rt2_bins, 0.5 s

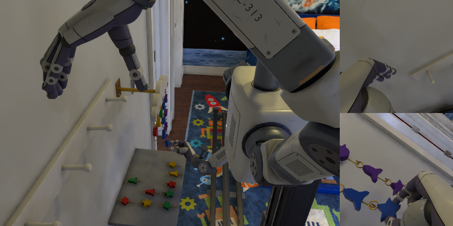R 318 -472 145, 98 -15 9, -15 -99 0, 10, tips 15 29 124, 15 64 126, 7 45 63, -10 43 56, -22 42 51. L 412 369 921, 0 0 -100, -100 0 0, 96, tips 15 12 123, 21 -106 124, 4 -106 125, -13 -107 122, -28 -104 102. Base. Camera 310 763 1120, 1 -85 -53, -100 -1 0

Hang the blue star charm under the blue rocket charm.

0 138 127 119 120 75 129 255 128 128 128 128 128 128 128 128 128 128 128 128 128 128 128 128 128 128 128 128 128 0 128 128 128 128 128 128 128 128 128 128 128 128 128 128 128 128 128 128
